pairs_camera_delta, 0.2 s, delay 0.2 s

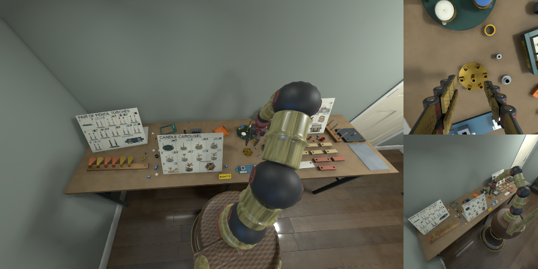R 364 62 992, 0 61 79, 97 21 -16, 45. Base. Camera 938, 0 -61 -79

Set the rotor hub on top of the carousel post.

position x=+3 y=+24 z=+11 rotation rx=-0.6 ry=+0.4 rz=+0.6 | base forward=+0 left=+0 turn_left=+0.0
